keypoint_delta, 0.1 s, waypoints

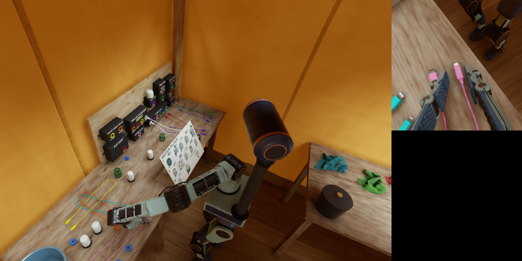R -179 1224 569, 39 84 39, 71 0 -71, 31. Base. Camera 1271, 6 67 74, 100 -9 0

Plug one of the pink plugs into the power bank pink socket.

R504504500504499494492500510 B500500500
